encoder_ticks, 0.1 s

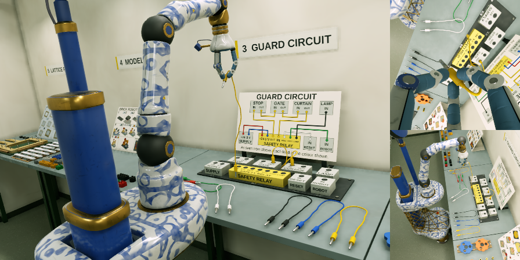R joints -10 8 -10 73 2 96 -2, 468 8 1223, 4 0 -100, 100 3 4, 14, tips 0 -18 146, 13 4 146, -12 4 146. Torso joints 499. Base. Camera -553 -697 1322, 73 64 -24, 63 -77 -12
1937,2141,1931,2878,2066,3146,2027,14,0,-18,146,13,4,146,-12,4,146,499,0,0,2048

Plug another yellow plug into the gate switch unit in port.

1937,2140,1931,2878,2066,3146,2027,0,0,-18,146,6,3,143,-4,3,143,499,0,0,2048
